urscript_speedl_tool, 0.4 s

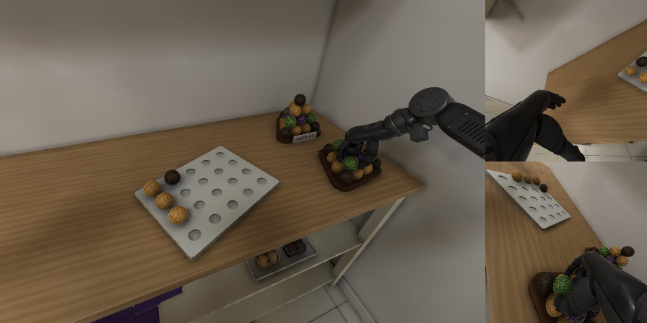R 332 378 473, -1 100 0, -86 -1 51, 29, tips 15 15 124, 15 74 125, 6 45 63, -10 42 56, -22 41 51. L -340 208 96, 0 100 0, 68 0 -73, 96, tips 15 12 123, 21 -106 124, 4 -106 125, -13 -107 122, -28 -104 102. Base. Head -15 33. Camera 451, 2 63 77, 100 -3 0

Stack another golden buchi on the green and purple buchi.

speedl(in_tool([0.027, 0.023, -0.067, 0.00, 0.00, -0.02]), a=5) # right
rq_move(147) # right
set_thumb([0.000, -0.011, 0.000]) # right
set_index([0.000, 0.026, 0.000]) # right
set_middle([0.000, -0.001, 0.020]) # right
set_ring([0.001, -0.004, 0.018]) # right
set_little([0.001, -0.004, 0.016]) # right
speedl(in_tool([0.000, 0.000, 0.000, 0.00, 0.00, 0.00]), a=5) # left
rq_move(0) # left
set_thumb([0.000, 0.000, 0.000]) # left
set_index([0.000, 0.000, 0.000]) # left
set_middle([0.000, 0.000, 0.000]) # left
set_ring([0.000, 0.000, 0.000]) # left
set_little([0.000, 0.000, 0.000]) # left
set_base([0.000, 0.000, 0.000])
set_head([0.00, 0.00])
